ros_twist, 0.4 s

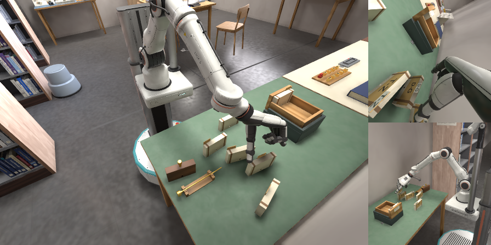R 737 233 925, 51 2 -86, -2 100 2, 99, tips 21 -16 175, 21 148 176, 9 62 105, -14 57 93, -30 55 84. Base. Camera 993 -193 1492, -67 25 -70, 40 91 -6

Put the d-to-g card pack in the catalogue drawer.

twist: {linear: {x: 0.004, y: -0.005, z: -0.002}, angular: {x: 0.01, y: -0.02, z: 0.00}}
gripper: {position: 0.099}
thumb: {thumb_x: 0.000, thumb_y: 0.000, thumb_z: 0.000}
index: {index_x: 0.000, index_y: 0.000, index_z: 0.000}
middle: {middle_x: 0.000, middle_y: 0.000, middle_z: 0.000}
ring: {ring_x: 0.000, ring_y: 0.000, ring_z: 0.000}
little: {little_x: 0.000, little_y: 0.000, little_z: 0.000}
cmd_vel: {linear: {x: 0.000, y: 0.000}, angular: {z: 0.000}}
